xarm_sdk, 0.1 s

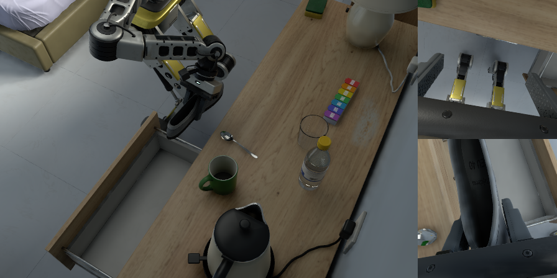R 355 -445 857, -6 -55 -83, -99 11 1, 39. L 434 37 1020, 0 0 -100, 0 -100 0, 110. Camera 786 -1043 1850, -29 46 -84, 87 49 -3
right.set_servo_cartesian([354.7, -444.9, 857.2, 179.6, -33.5, -95.9])
right.set_gripper_position(299)
left.set_servo_cartesian([434.4, 37.1, 1020.0, 180.0, 0.0, 0.1])
left.set_gripper_position(850)

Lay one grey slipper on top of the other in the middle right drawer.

right.set_servo_cartesian([345.0, -492.7, 838.1, 179.6, -35.1, -90.9])
right.set_gripper_position(240)
left.set_servo_cartesian([434.2, 37.0, 1020.1, 180.0, 0.0, 0.1])
